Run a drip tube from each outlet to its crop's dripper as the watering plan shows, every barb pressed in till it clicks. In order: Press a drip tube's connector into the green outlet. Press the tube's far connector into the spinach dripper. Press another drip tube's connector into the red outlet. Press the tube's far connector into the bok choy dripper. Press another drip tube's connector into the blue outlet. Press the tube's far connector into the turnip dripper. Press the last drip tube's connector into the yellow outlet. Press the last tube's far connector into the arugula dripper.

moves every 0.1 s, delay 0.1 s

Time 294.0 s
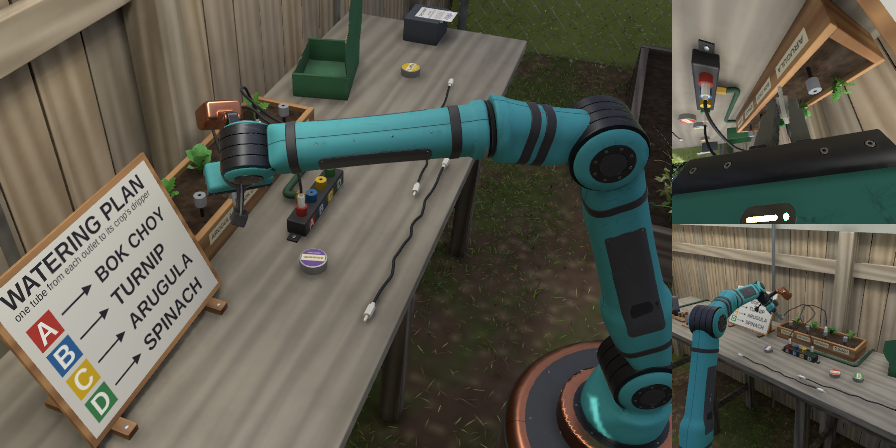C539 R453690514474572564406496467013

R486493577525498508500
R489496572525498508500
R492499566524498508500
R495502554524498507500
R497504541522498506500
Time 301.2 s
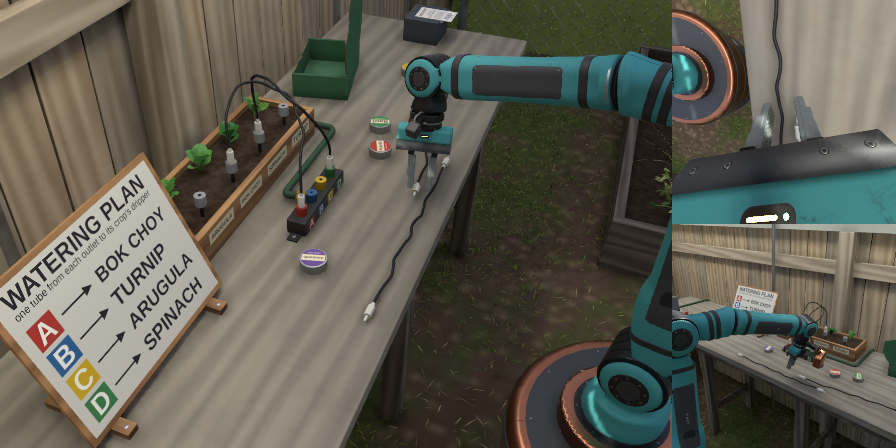C539 R549716544492593463403500523028

hold
R502501500
hold
hold
hold
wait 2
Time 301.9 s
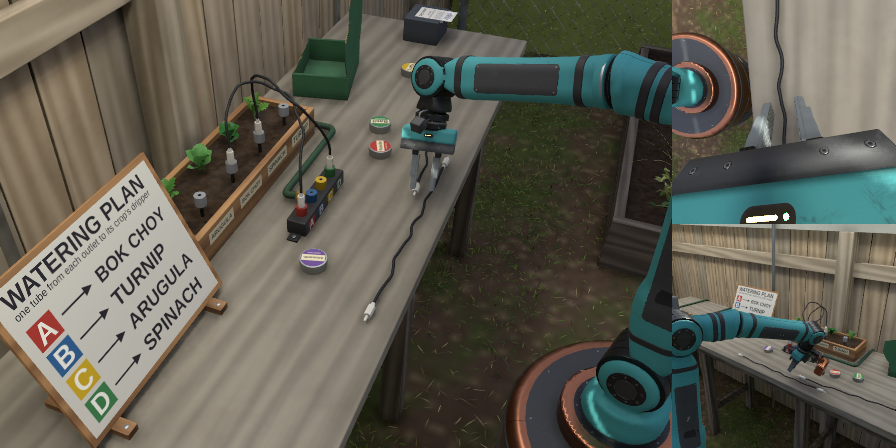C539 R550717545490591459403500524028

R500500498
hold
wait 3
R501499517500501500500
R501499535500502500500
R500499551500504500500
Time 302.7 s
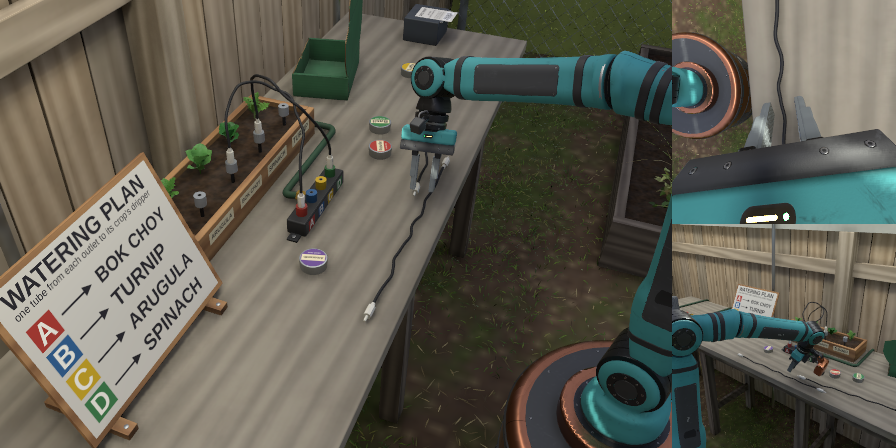C539 R549718547490591459403500524028

R500499553500504500500
R500499539
R501499522
hold
hold
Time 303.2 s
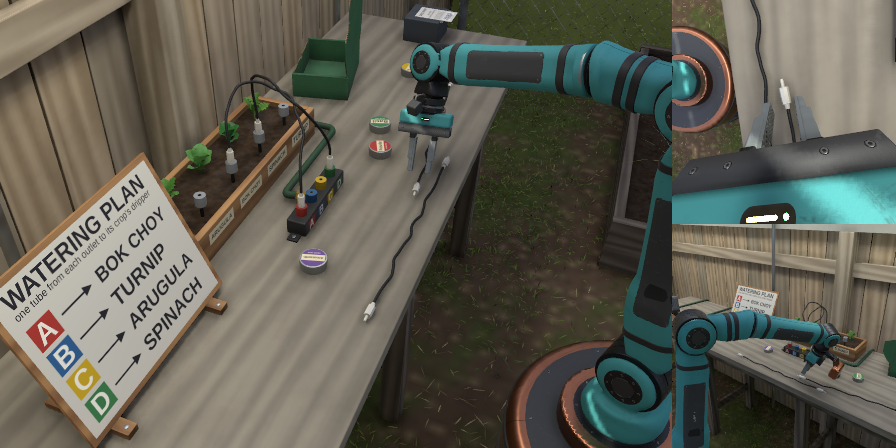C539 R550718563489591459404501528028

hold
hold
R498509493500499500500
R497519487
R496526485500498500500
R497525487
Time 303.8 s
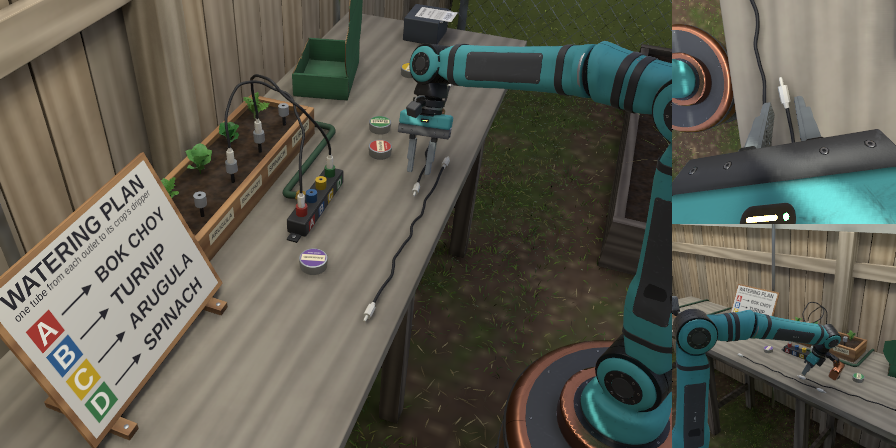C539 R549721561489591459404501527028

R499519492
R499513495
R500507497
hold
hold
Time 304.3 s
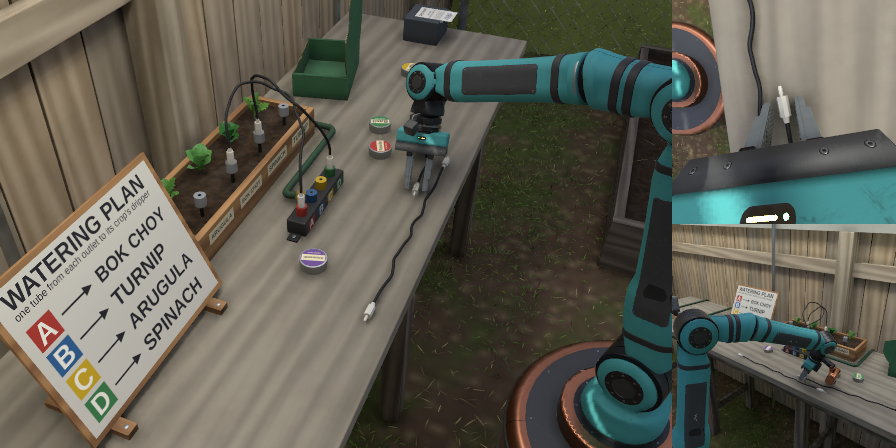C539 R548728558490591459403501526028

R501499499500500501472
hold
hold
hold
R500499499
